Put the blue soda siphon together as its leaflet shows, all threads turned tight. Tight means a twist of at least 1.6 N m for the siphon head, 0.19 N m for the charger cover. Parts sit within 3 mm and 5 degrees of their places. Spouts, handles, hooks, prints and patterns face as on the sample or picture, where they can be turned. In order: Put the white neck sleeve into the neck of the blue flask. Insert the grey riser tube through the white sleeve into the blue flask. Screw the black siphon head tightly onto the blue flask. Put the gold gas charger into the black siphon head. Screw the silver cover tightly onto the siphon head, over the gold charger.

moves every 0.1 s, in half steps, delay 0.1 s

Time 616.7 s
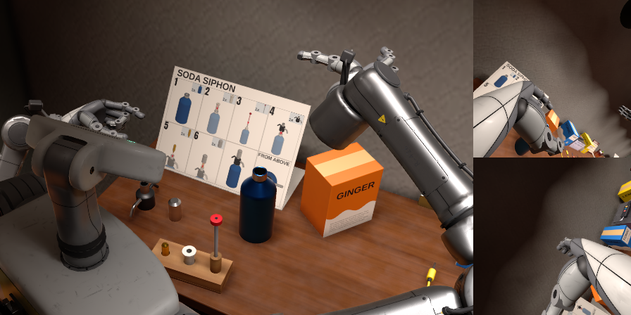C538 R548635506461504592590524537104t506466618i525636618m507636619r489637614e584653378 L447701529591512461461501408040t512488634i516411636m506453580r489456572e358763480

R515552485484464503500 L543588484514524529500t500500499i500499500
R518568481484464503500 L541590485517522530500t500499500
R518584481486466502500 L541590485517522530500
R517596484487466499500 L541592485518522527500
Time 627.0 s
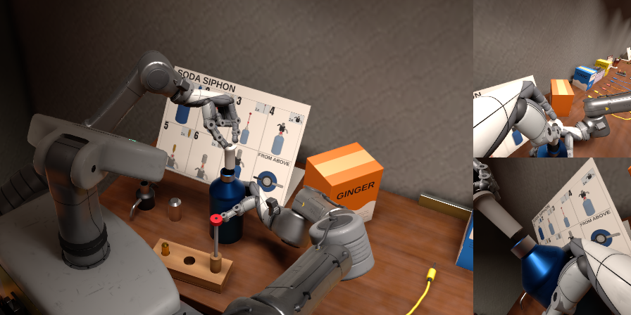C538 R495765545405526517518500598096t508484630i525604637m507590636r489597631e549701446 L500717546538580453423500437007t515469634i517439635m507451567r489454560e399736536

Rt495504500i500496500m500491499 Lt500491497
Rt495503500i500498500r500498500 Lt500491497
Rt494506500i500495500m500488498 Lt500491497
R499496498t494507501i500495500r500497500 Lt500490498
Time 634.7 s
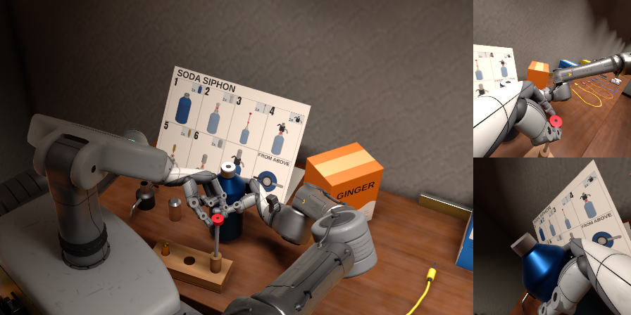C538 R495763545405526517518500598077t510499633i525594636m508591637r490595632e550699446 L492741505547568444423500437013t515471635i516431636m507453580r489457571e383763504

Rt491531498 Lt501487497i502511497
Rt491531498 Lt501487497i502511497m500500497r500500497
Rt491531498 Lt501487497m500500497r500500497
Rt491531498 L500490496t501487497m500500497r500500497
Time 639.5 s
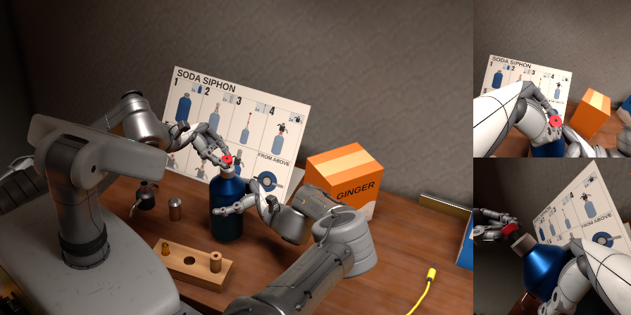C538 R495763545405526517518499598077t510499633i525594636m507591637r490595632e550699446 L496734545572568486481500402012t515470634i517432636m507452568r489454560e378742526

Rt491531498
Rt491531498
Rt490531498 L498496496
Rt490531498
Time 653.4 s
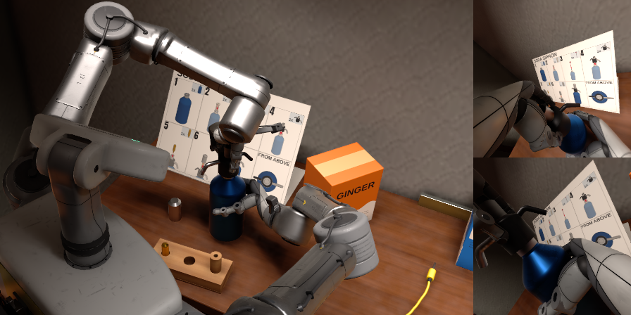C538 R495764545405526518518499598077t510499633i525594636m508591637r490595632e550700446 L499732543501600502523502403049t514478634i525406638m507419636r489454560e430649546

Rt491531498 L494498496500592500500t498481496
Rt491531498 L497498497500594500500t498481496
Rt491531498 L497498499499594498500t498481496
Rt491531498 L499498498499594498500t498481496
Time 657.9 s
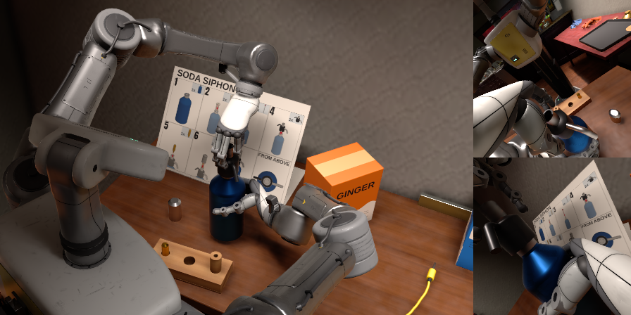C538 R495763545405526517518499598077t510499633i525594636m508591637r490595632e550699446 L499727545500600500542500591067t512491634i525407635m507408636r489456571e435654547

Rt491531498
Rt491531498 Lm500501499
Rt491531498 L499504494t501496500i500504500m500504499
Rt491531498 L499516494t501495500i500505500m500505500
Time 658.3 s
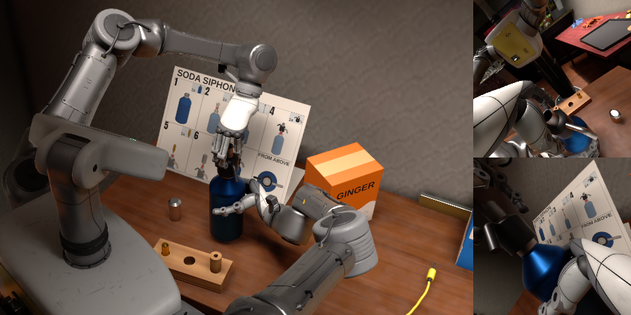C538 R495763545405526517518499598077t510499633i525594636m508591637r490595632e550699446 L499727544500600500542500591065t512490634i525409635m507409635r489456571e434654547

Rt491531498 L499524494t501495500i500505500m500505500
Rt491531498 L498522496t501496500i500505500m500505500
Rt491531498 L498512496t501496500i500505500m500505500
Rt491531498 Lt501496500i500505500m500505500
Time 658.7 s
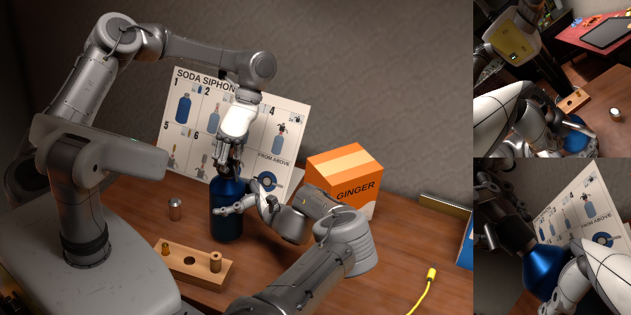C538 R495764546405526517518500598077t510499633i525594636m508591637r490595632e550699446 L499732544500600500542500591052t513484634i525415635m507416635r489456571e435657547

Rt491531498 Lt501496500i500505500m500501500
Rt491531498 Lt501496500i500499500m500499500
Rt491531498 Lt500499500i500501500m500501500
Rt491531498 Lt501488499i499507499m500507499r500500499
Rt491531498 L500498496499516498500t501478496i499514498m500513497r500500497
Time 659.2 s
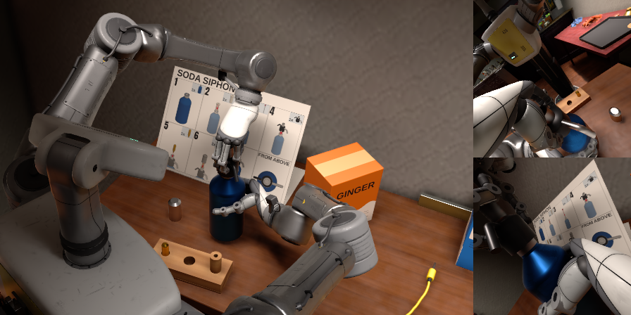C538 R495763545405526517518500598077t510499633i525594636m508591637r490595632e550699446 L499732544500600500542500591048t513481634i526416636m507417635r489456571e435657547

Rt491531498 L500498496499540498500t502471493i499516497m499515496
Rt491531498 L500498496502570499500t502472493r500500497e556494483
Rt491531498 L502498495503594501500t502470492i498517497m500516496r500500497
Rt491531498 L501498493503606501500t502471492r500500497
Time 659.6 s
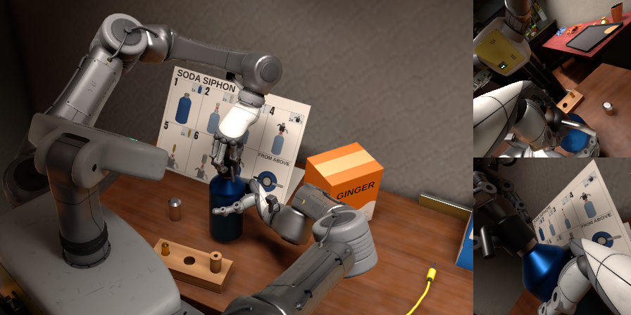C538 R495764546405526517518500598077t510499633i525594636m508591637r490595632e550699446 L499732545501600500570499571044t514479634i526418635m506419635r489456567e442655545

Rt491531498 L499498494501610502500t502471492r500499497
Rt491531498 L498498494503612501500t502470492r500499497e534470477
Rt491531498 L498498494503612501500t502470492r500499497
Rt491531498 L499498494503610501500t502470492r500499497
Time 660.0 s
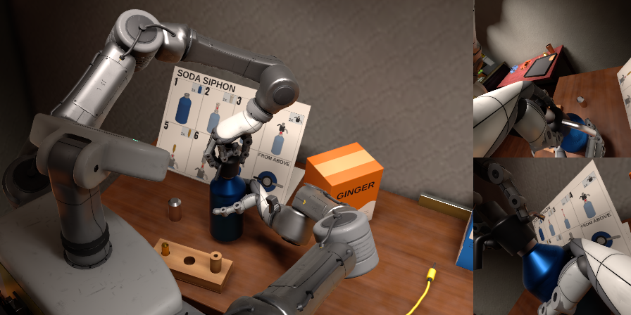C538 R495764546405526517518500598077t510499633i525594636m508591637r490595632e550699446 L499732544501600500600499503044t514479634i526419636m506419635r489455563e447648541

Rt491531498 L500498496501610502500t502470492
Rt491531498 L500498496500612500500t502470492r500499499e480464493
Rt491531498r500495500 L498498494502610499500t502470491r500499499
Rt491531498 L498498494502610499500t502470491
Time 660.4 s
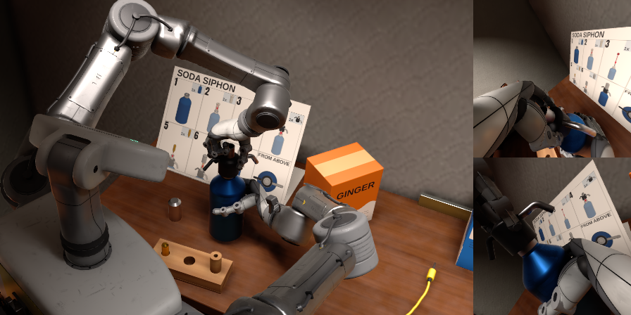C538 R495764545405526518518500598077t510499633i524594636m508591637r490595632e550699446 L499732544500600499573499432044t514479634i526419636m506419635r489454561e442641539

Rt491531498 L498498494502610499500t502470492
Rt491531498i500481500 L498498496502610499500t501470492e427482512
Rt491531498 L497498497500608500500t501470492
Rt491531498 L498498494500608500500t501470492m500515495
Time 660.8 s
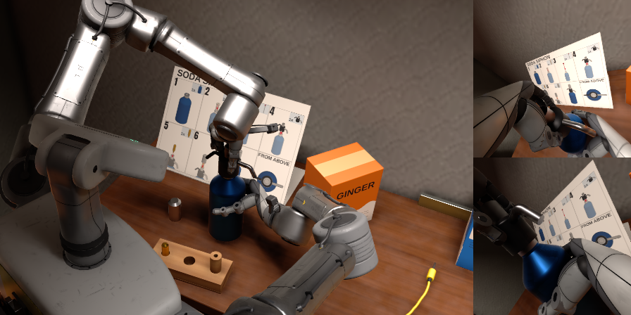C538 R495763546405526518518500598077t510499633i525594636m508591637r490595632e550700446 L499732544500600500504500400044t514479634i526419636m506419635r489453560e427636542

Rt491531498 L498500494502608499500t501470492e397512513
Rt491531498 L497498497502610499500t501470492
Rt491531498 L497498497500610500500t501470492e404518504
Rt491531498 L497498497499598498500t501470492
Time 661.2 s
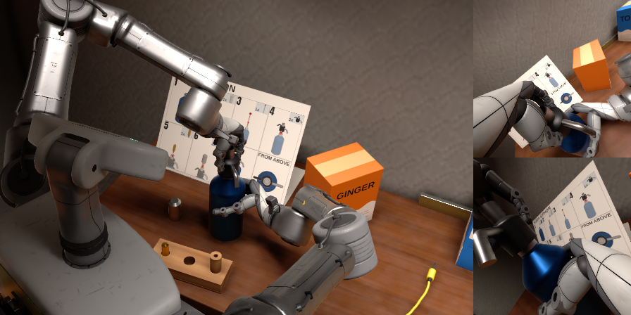C538 R495763545405526518518499598077t510499633i525594636m508591637r490596632e550700445 L498732544499600500433499426044t514479634i526419636m506419635r489453560e406638543

Rt491531498 L499498498498580496500t501470492
Rt491531498 L502498499498552496500t501470492
Rt491531498 L502498499499524498500t501470492
Rt491531498 Lt501470492
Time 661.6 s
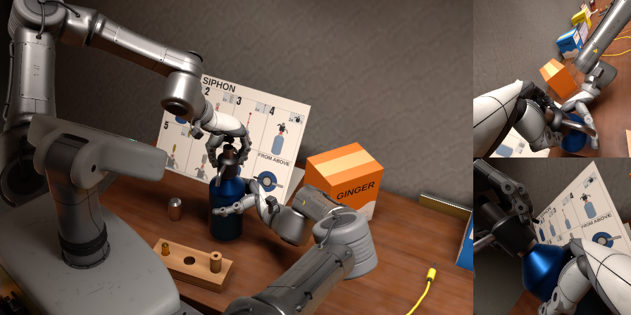C538 R495763545405526518518499598077t510499633i526594636m508591637r490596632e550700445 L498732544500600501406500465044t514479634i526419636m506419635r489453560e398641543

Rt491531498 Lt501470492
Rt491531498 Lt501470492
Rt491531498 L498498496499500498500t500470492
Rt491531498 Lt500479495i499512498m500511497
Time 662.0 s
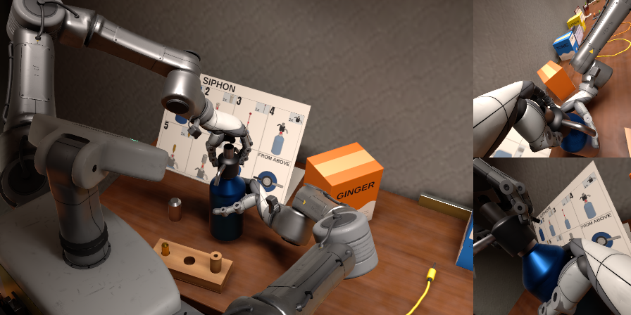C538 R495763545405526518518499598077t510499633i525594636m508591637r490596632e550699446 L498732544500600500406500467044t514479634i526419636m506420635r489453560e398642544

Rt491531498 Lt500494499i500503499m500503499
Rt491531498 L500496496t500501500i500499500m500499500
Rt491531498
Rt491531498 L499492494i500499500m500499500
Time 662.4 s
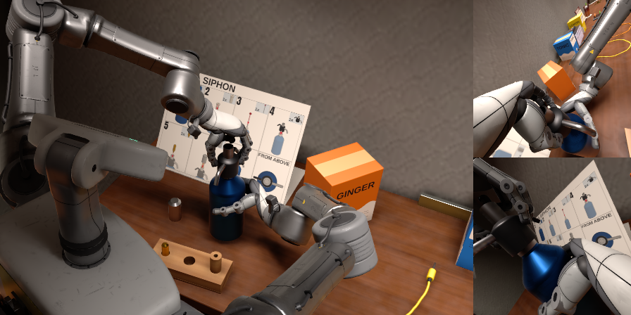C538 R495763545405526517518499598077t510499633i525594636m508591637r490596632e550699446 L498732544500600500406500467048t513482634i526417636m506418636r489453560e397642544

Rt491531498 L499478494t500500499i500499500m500499500
Rt491531498 L498466494t500502500i500497500m500497500
Rt491531498 L498462494t499506500i500494500m500494500r500502504
Rt491531498 L499468494500492500500t499508500i500491500m501491500r500503507
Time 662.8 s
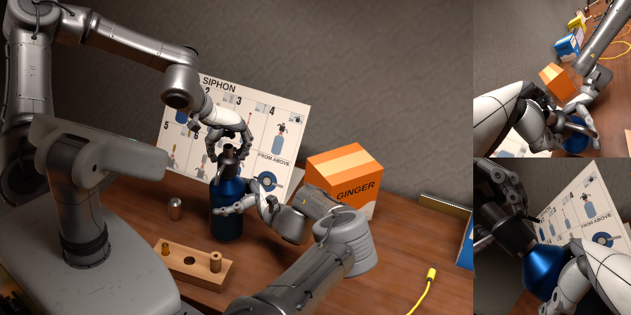C538 R495763545405526517518499598077t510499633i525594636m508591637r490596632e550699446 L498727544500600500406500467054t513484634i526414636m506414636r489454561e395641543

Rt491531498 L499480494499466503500t499507500r500503507
Rt491531498 L499492494499436503500r500501506e543480499
Rt491531498 L502496495501412502500r500500504
Rt491531498 L504496494502398499500
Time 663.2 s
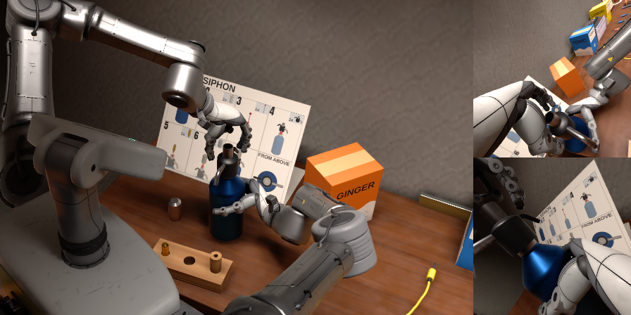C538 R495763545405526517518499598077t510499633i525594636m508591637r490596632e550699446 L498725544500600499419499441067t512491634i526407636m507408636r489457569e398638542

Rt491531498 L505496496504390500500r500500502
Rt491531498 L503496497503388501500e623480489
Rt491531498 L502498495503388501500
Rt491531498 L500498496502390504500
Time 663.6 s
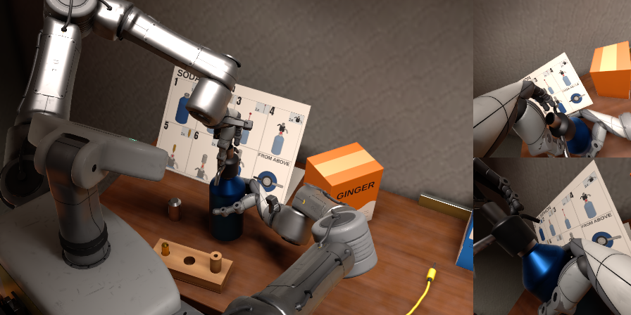C538 R495763545405526517518499598077t510499633i525594636m508591637r490596632e550699446 L499725544501600499493499400067t512491634i526407636m507408636r489457571e422632540

Rt491531498 L500498496502390504500
Rt491531498 L500498496501390502500e597512483
Rt491531498 L500500496501390502500
Rt491531498 L501498497501390502500e571526489
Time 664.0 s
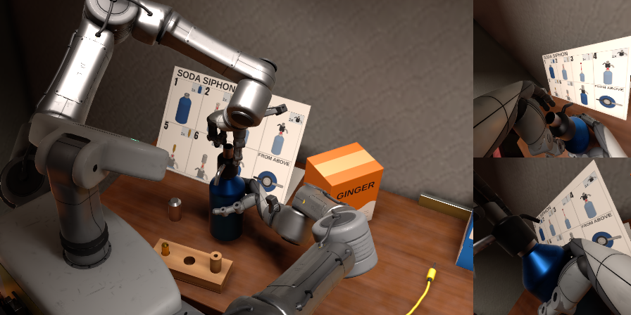C538 R495763546405526517518499598077t510499633i525594636m508591637r490596632e550699446 L499725544501600500564499424067t512491634i526407636m507408636r489457572e440634537

Rt491531498 L501500497499390503500
Rt491531498 L499498498501390502500
Rt491531498 L499498498500390500500
Rt491531498 L498498496500390500500e511546515
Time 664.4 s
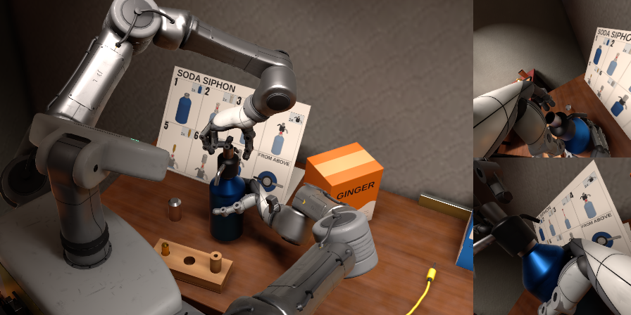C538 R495763545405526517518499598077t510499633i525594636m508591637r490596632e550699446 L499725544500600500600500491067t512491634i526407636m507408636r489457572e447642538

Rt491531498 L498498496500392500500
Rt491531498 L497498497500390500500
Rt491531498 L497500499499390498500e471532523
Rt491531498 L497500499499390498500
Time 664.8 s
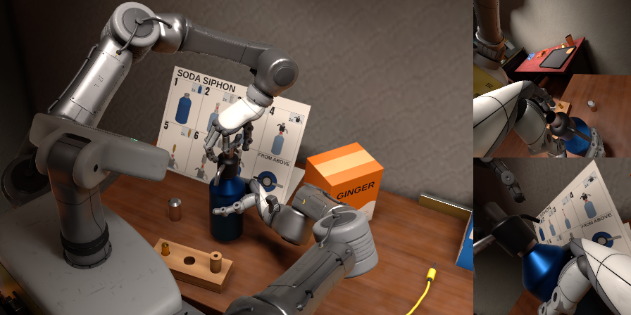C538 R495763545405526517518499598077t510499633i525594636m508591637r490596632e550699446 L499725544499600500577500564067t512491634i526407636m507408636r489457572e443648542

Rt491531498 L497498497499392498500
Rt491531498 L496498495499390498500
Rt491531498 L497498497499390498500
Rt491531498 L497496497501394497500
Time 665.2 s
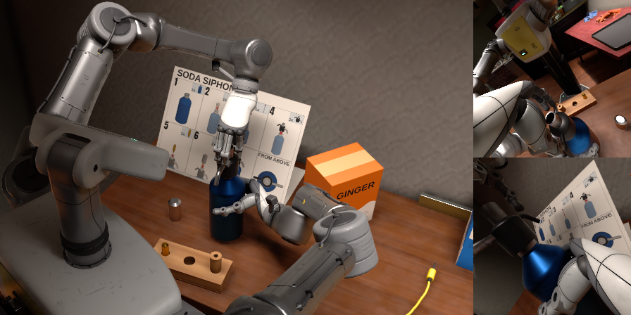C538 R495763546405526517518499598077t510499633i525594636m508591637r490596632e550699446 L499725544499600500511500599067t512491634i526407636m507408636r489457572e428650547

Rt491531498 L498498494501414497500
Rt491531498 L498498494498440496500
Rt491531498 L500500496499462498500
Rt491531498 L500498496501474497500
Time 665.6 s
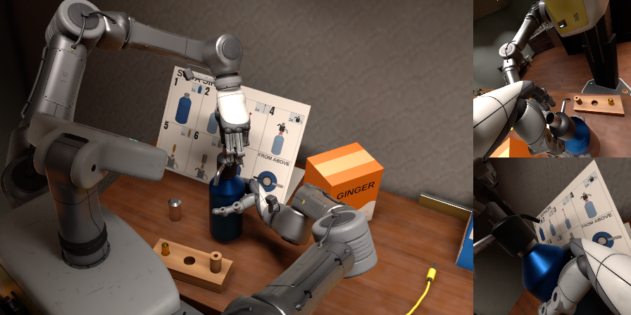C538 R495763545405526517518499598077t510499633i525594636m508591637r490596632e550699446 L498725544499600500464500593067t512491634i526407636m507408636r489457572e415649548

Rt491531498 L500498496501484497500
Rt491531498
Rt491531498
Rt491531498
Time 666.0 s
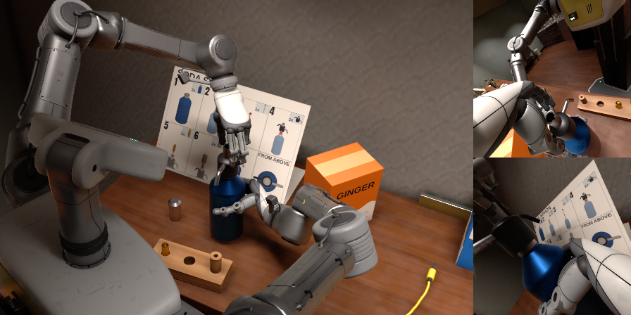C538 R495763545405526517518499598077t510499633i525594636m508591637r490596632e550699446 L498725544500600500457500590067t512491634i526407636m507408636r489457572e412649548

Rt491531498 L498500496t500498500i500501500m500502500
Rt491531498 L498516496t501494500i500504500m500505500
Rt491531498 L498534496m500505500
Rt491531498 L500536496t501495500i500505500m500505500
Rt491531498 L500526496t501496501i500505500m500505500
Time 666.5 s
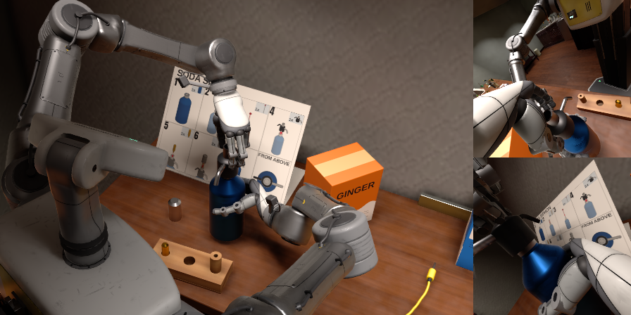C538 R495763545405526517518499598077t510499633i525594636m508591637r490596632e550699446 L498730544500600500457500590058t513486634i526411636m507412636r489457572e413651548

Rt491531498 L500512496t501496501i500505500m500505500
Rt491531498 Lt501496500i500505500m500506500
Rt491531498 Lt501496500i500506500m500506500
Rt491531498 Lt501496500i500506500m500500499
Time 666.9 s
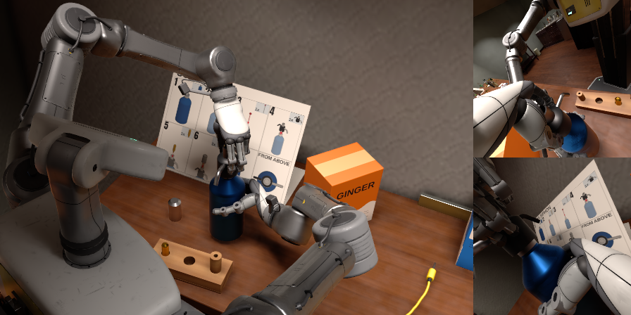C538 R495763545405526517518500598077t510499633i525594636m508591637r490596632e550699446 L499733544500600500457500590048t513481634i526417636m507418636r489457572e413652549

Rt491531498 Lt501490498i499504499m500505498r500500499
Rt491531498 L498498496500504500500t502479495i499509498m500510497r500500497
Rt491531498 L498496496500524500500t503470492i498515497m499515496
Rt491531498 L500496496500548500500t502471493r500500497
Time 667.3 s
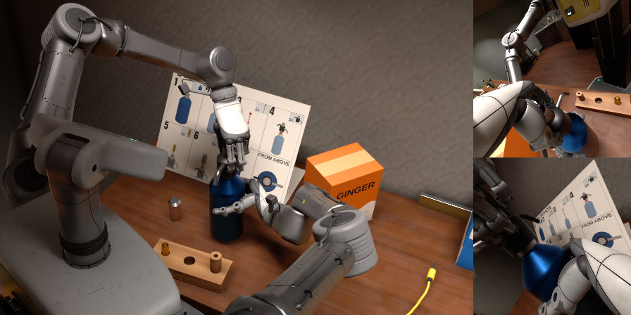C538 R495763545405527517518500598077t510499633i526594636m508591637r490596632e550699446 L498733544500600500460501592044t514479634i526418635m507419635r489457569e413652549

Rt491531498 L502496495501576502500t502470492i498517496m500516495r500500497e584514497
Rt491531498 L502498495501598502500t502470492i499517497r500500497
Rt491531498 L502496495501610502500t502470492i499516497r500500497
Rt491531498 L502496495500614500500t502470492r500499497e602504478
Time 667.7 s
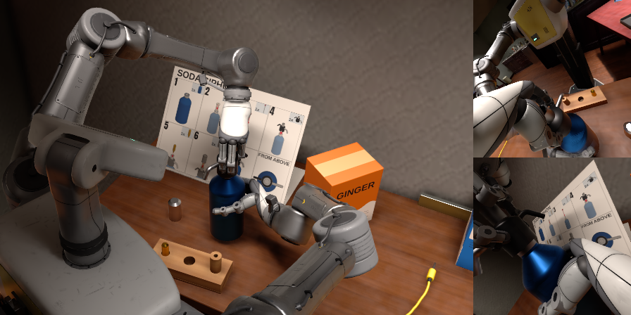C538 R495763546405527518518500598077t510499633i526594636m508591637r490596632e550699446 L499733544500600499515501599043t514479634i526418635m507420635r489457566e426655548

Rt491531498 L500496496502614499500t502470492r500499497
Rt491531498 L499496494503614501500t502470492r500499497
Rt491531498 L499496494503612501500t502470492r500499498
Rt491531498 L500496496503612501500t502470492m499515496e554476473
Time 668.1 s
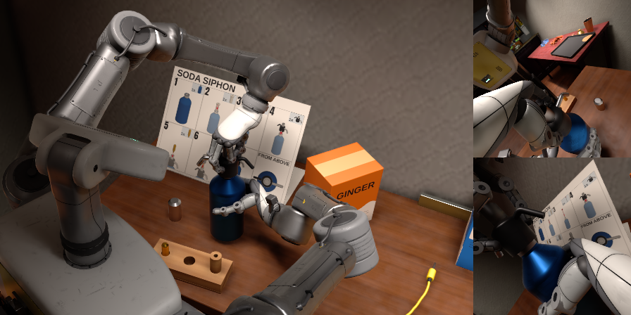C538 R495763545405527517518500598077t510499633i525594636m508591637r490596632e550699446 L499733544501600499586500551043t514479634i526418635m507420635r489455562e445653543

Rt491531498 L500496496503612501500t502470492r500498499
Rt491531498 L500496496503614501500t502470492
Rt491531498 L500496496503614501500t502470492
Rt491531498 L498496496502612499500t502470492e495460487
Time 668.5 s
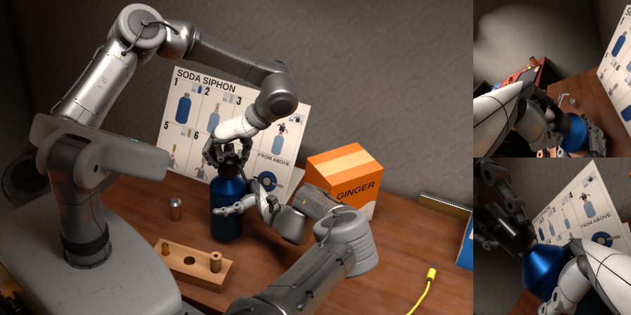C538 R495763545405526517518500598077t510499633i525594636m508591637r490596632e550699446 L499733544500600499597500475043t514479634i526418635m506420635r489453561e448645539

Rt491531498 L498496496502612499500t501470492
Rt491531498 L498496494502612499500t501470492
Rt491531498 L498496494500612500500t501470492
Rt491531498 L498496496500612500500t501470492
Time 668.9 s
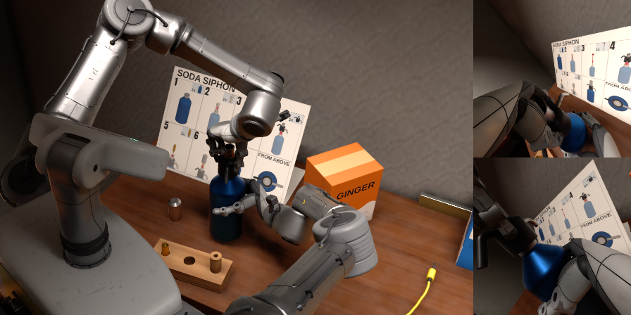C538 R495763545405526517518500598077t510499633i525594636m508591637r490596632e550699446 L499733544500600499550499413043t514479634i526418635m506420635r489453560e440638539

Rt491531498 L498496496500610500500t501470492e424480511
Rt491531498 L498496494502610499500t501470492
Rt491531498 L498496494499612498500t501470492
Rt491531498 L498496494499612498500t501470492e391508514
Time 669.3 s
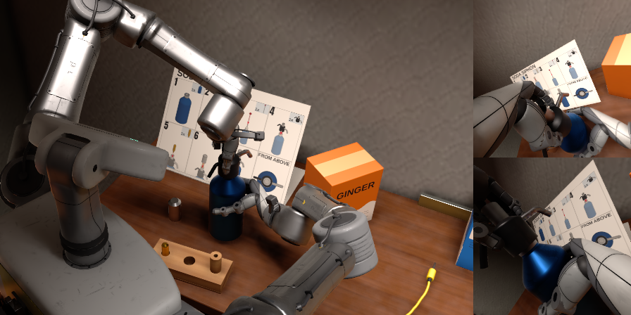C538 R495763545405526518518499598077t510499633i525594636m508591637r490596632e550699446 L499733544499600499474499404043t514479634i526418635m506420635r489453560e422635541

Rt491531498 L497496497499608498500t501470492
Rt491531498 L497498497499606498500t500470492
Rt491531498 L498498496499592498500t500470492
Rt491531498 L499496498499574498500t500470492
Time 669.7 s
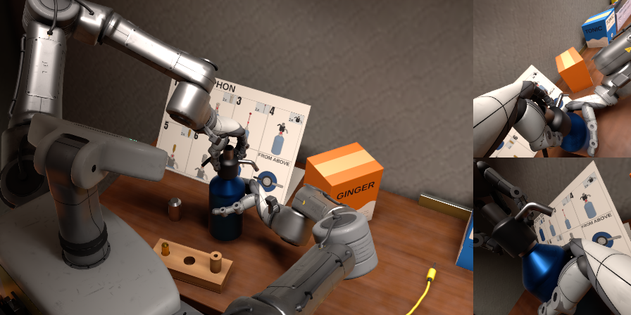C538 R494763545405526518518499598077t510499633i526594636m508591637r490596632e550700445 L498733544499600500420499440043t514479634i526418635m506420635r489453560e407637543

Rt491531498 L501496497497546499500t500470492e477514503
Rt491531498 Lt500470492
Rt491531498 L500496496499504498500t500470492
Rt491531498 Lt500470492
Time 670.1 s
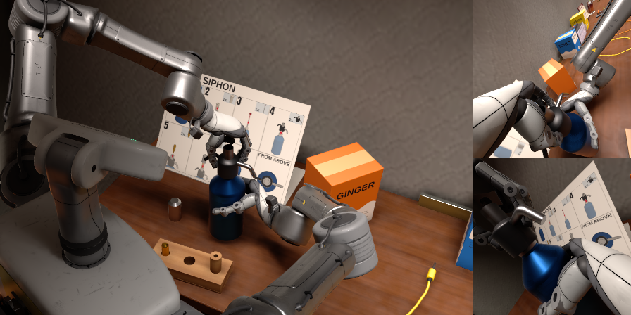C538 R495763546405526518518499598077t510499633i526594636m508591637r490596632e550699445 L498733544500600500407500464043t514479634i526418635m506420635r489453560e400639543

Rt491531498 Lt500470492
Rt491531498 Lt500470492
Rt491531498 Lt499470492
Rt491531498 Lt499482496i499510498m501509497
Rt491531498 Lt500497500i500502500m500502500
